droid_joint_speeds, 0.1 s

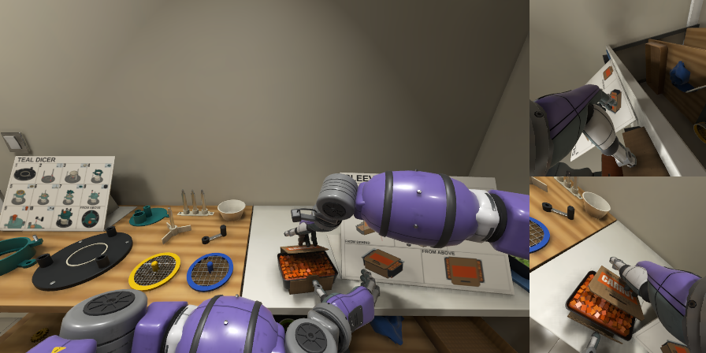R joints 126 40 -99 100 -108 70 -121, 568 -120 955, -17 -2 -99, 98 9 -17, 0, tips 65 96 80, 21 109 123, 5 85 111, -13 78 106. L joints 92 12 -95 110 -12 -57 7, 500 -179 929, 94 -8 -34, 5 100 -7, 96, tips 16 7 123, 21 -106 124, 4 -106 125, -13 -107 122. Torso joints 398. Base. Camera 190 0 1319, 94 0 -34, 0 -100 0

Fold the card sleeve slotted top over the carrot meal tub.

[0.00, 0.16, -0.05, 0.42, -0.34, 0.02, 0.31, 1.00, 0.000, 0.000, 0.000, 0.004, -0.028, 0.018, 0.000, 0.000, 0.000, 0.000, 0.000, 0.000, 0.00, 0.00, 0.00, 0.00, -0.01, 0.00, 0.00, 0.00, 0.000, 0.000, 0.000, 0.000, 0.000, 0.000, 0.000, 0.000, 0.000, 0.000, 0.000, 0.000, 0.001, 0.000, 0.000, 0.00]
